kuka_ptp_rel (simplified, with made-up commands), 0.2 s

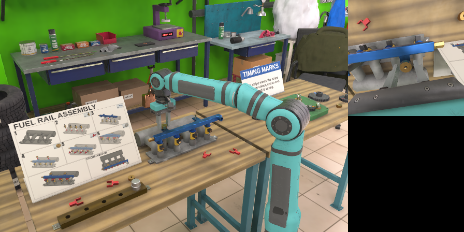R joints -14 -1 92 0 88 15, 629 144 149, 0 0 -100, 1 100 0, 38. Base. Camera -399 882 816, 71 -55 -44, -62 -78 -2

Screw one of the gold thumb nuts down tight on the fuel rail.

PTP_REL {A1 -0.08, A2 0.02, A3 0.00, A4 -0.22, A5 0.13, A6 -15.99}
